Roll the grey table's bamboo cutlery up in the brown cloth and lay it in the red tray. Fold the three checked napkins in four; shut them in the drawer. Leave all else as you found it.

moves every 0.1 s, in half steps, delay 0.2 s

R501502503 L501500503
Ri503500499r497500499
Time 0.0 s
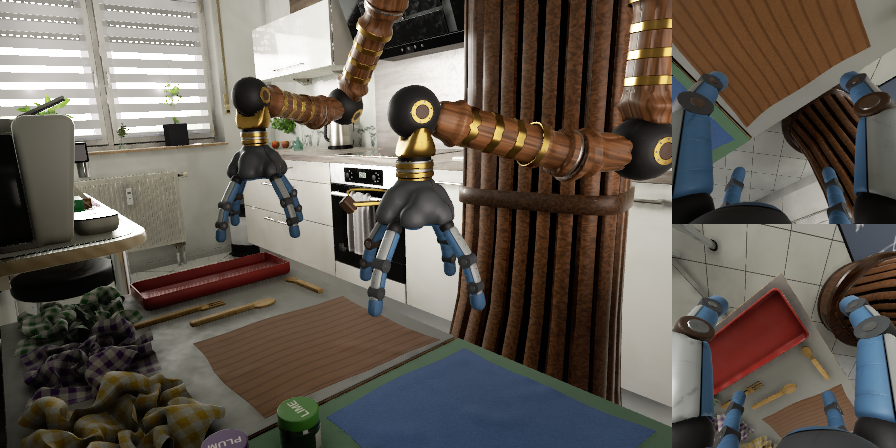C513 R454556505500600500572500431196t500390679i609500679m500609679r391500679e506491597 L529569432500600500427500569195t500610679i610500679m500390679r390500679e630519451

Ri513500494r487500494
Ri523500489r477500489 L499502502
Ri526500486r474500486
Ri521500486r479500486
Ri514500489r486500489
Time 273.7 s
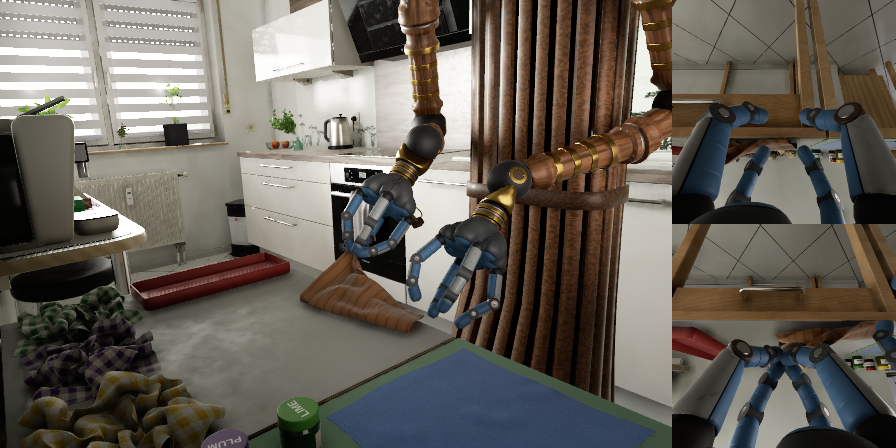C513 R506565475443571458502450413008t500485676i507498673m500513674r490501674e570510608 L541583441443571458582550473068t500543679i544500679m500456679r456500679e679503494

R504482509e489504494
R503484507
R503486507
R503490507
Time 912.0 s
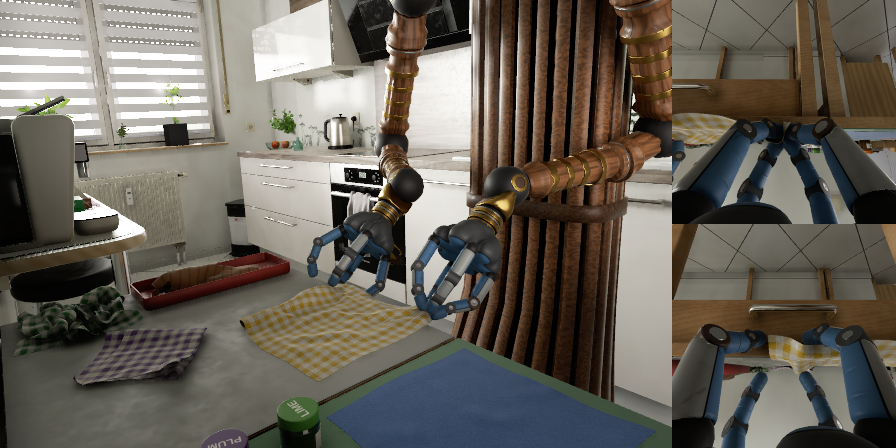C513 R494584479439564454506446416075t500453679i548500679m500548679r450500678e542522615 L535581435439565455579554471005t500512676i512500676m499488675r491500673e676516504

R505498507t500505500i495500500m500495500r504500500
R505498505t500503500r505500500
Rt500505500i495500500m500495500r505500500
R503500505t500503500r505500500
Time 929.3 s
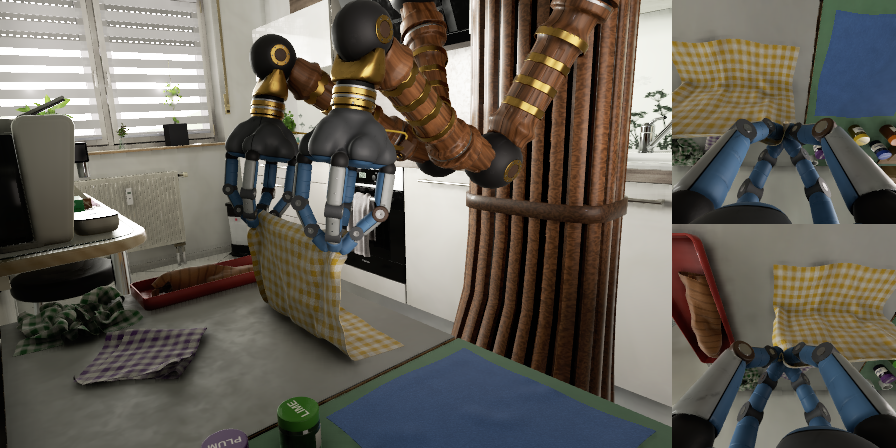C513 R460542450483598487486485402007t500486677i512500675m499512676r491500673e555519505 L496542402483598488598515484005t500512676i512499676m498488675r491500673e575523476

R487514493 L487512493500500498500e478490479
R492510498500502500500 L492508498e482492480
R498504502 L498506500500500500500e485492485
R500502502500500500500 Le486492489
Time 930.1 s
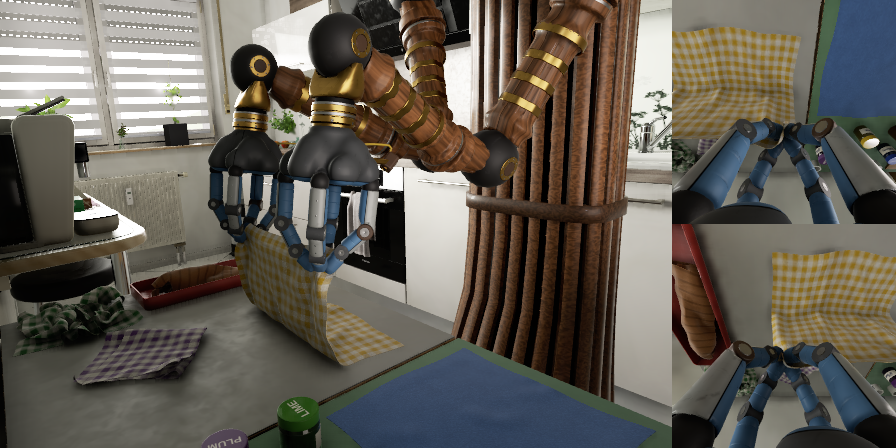C513 R455547447486598490486488402007t500486677i512500675m499512676r491500673e552516501 L491547399486598490598513484005t500512676i512499676m498488675r491500673e572521472

hold
R502500502
hold
hold
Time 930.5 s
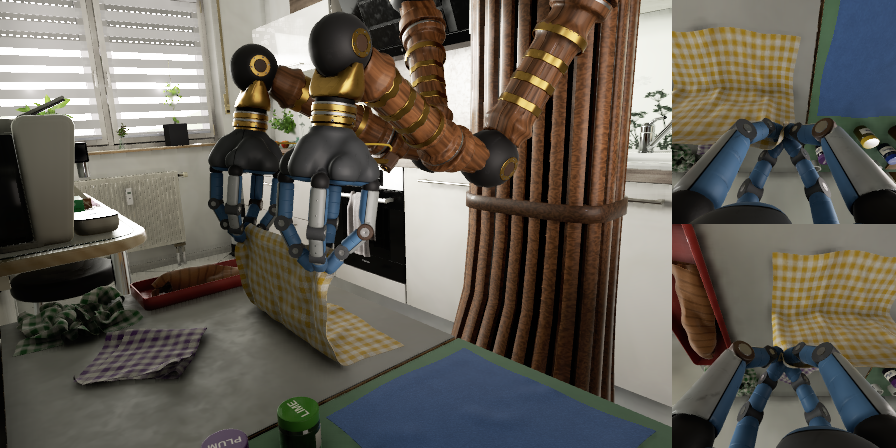C513 R455547447486598490486488402007t500486677i512500675m499512676r491500673e552516501 L491547399486598490598513484005t500512676i512499676m498488675r491500673e572521472

hold
hold
hold
hold
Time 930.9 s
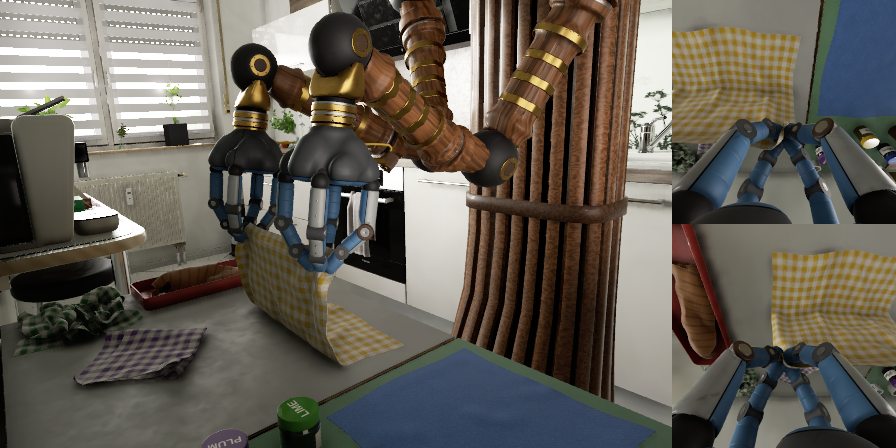C513 R455546447486598490486488402007t500486677i512500675m499512676r491500673e552516500 L491547399486598490598513484005t500512676i512499676m498488675r491500673e572521472

R501506504 L498506502
R499514504 L494512499
R499522504 L494516499
R501526504 L496520499
R503526505 L500522500
R507524506498498500500 L505522505498500500500
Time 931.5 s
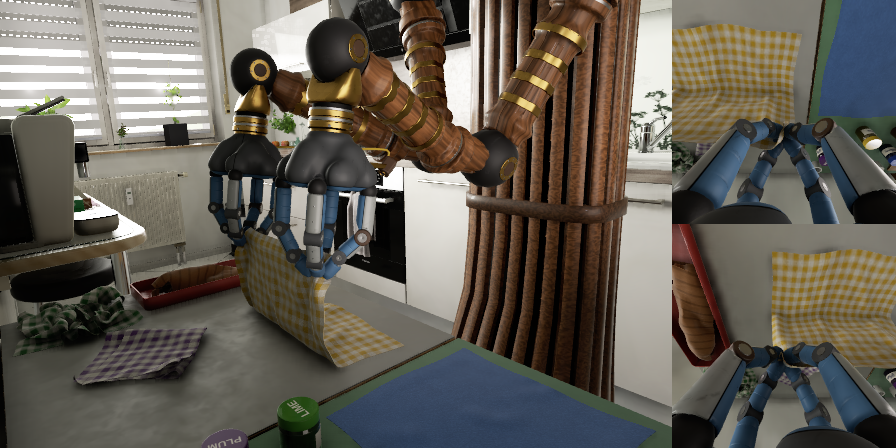C513 R455549447486598490486488402007t500486677i512500675m499512676r491500673e552517502 L490549398486598490598513484005t500512676i512499676m498488675r491500673e572521472

R518520512 L514520513498500502500
R526518522498500502500 L523518519
R530516525e516512520 L526516520
R530518523 L526516520498500502500
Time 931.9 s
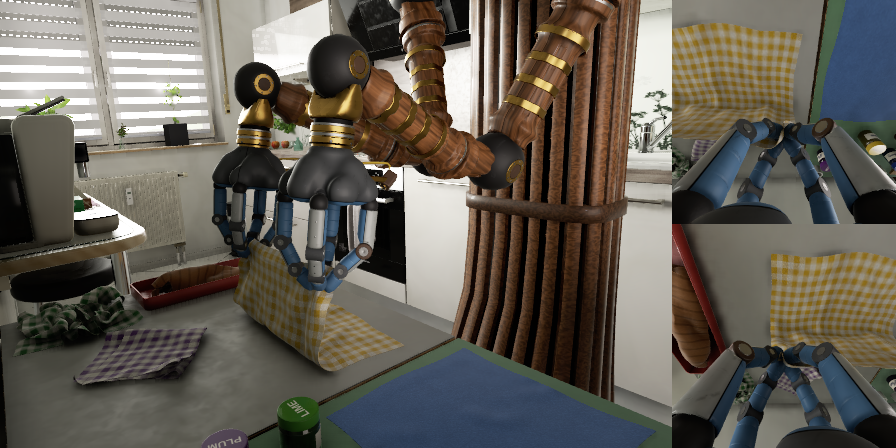C513 R457554448486598489487488402007t500486677i512500675m499512676r491500673e553520506 L491554398486598489598513484005t500512676i512499676m498488675r491500673e575523472

R528518520500500500500 L524518520
R526518522 L525518518
R526518522498500500500 L523516517
R526518522 L525518518500500502500
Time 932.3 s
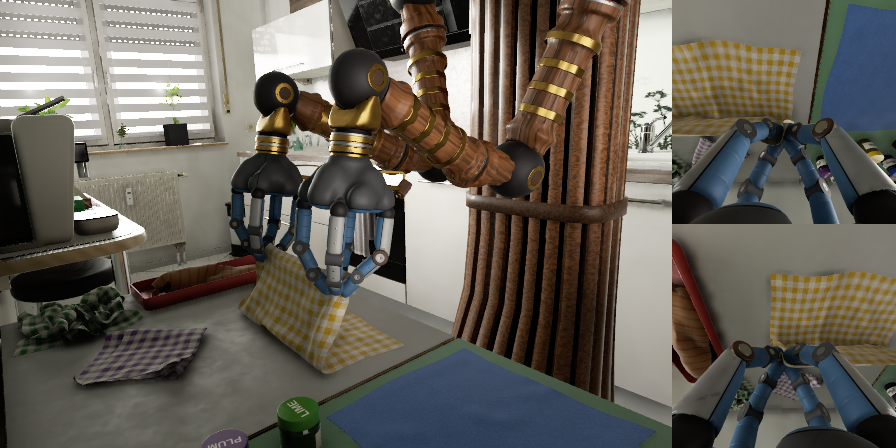C513 R463558452485598488486486402007t500486677i512500675m499512676r491500673e557525515 L497557402484598488598514484005t500512676i512499676m498488675r491500673e585528472

R526518522500500500500 L524518520
R526520520500500500500 L523518517
R524522520 L521522517
R523524519498500500500e504506521 L519522514500500500500
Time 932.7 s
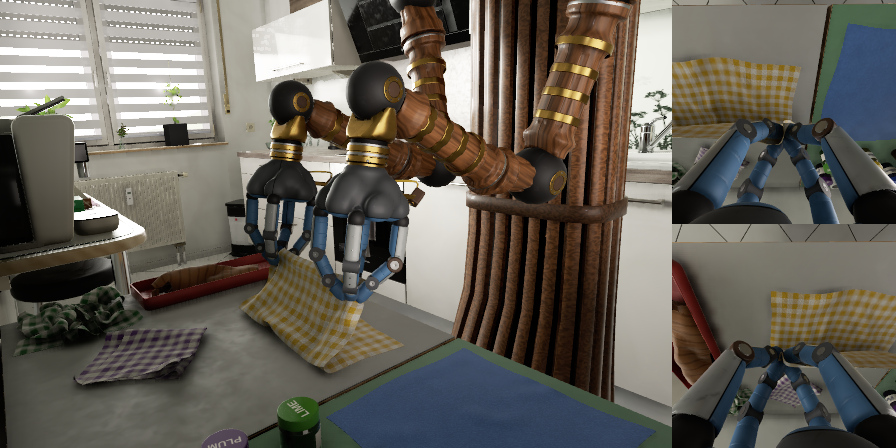C513 R469561456484598488486486402007t500486677i512500675m499512676r491499673e559529526 L502561406483598487598515484005t500512676i512499676m498488675r491500673e595531470

R523526517 L519524514
R523528517500500500500 L519526514500500502500
R523530519500500500500 L517528514
R521532519 L516528514
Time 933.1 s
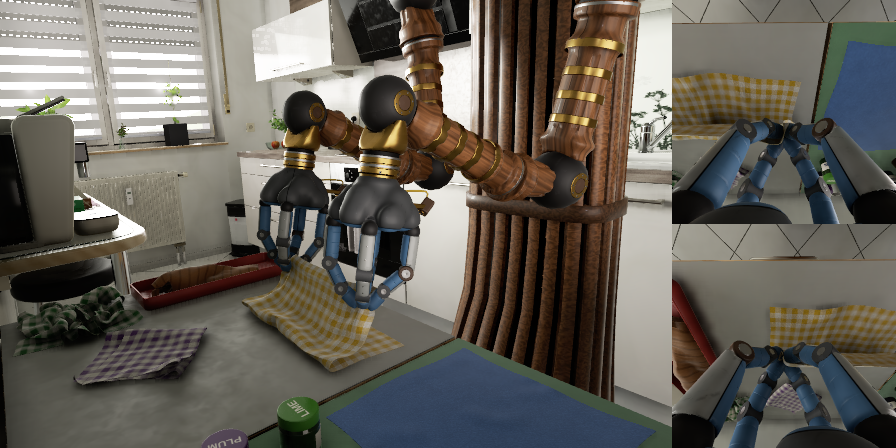C513 R473566459483598487487485402007t500486677i512500675m499512676r491499673e558532538 L506566409483598487598515484005t500512676i512499676m498488675r491500673e604533468

R517530518 L514528511
R515526515498500500500 L512526509500500502500
R514522513 L509518506
R510516512 L507512506
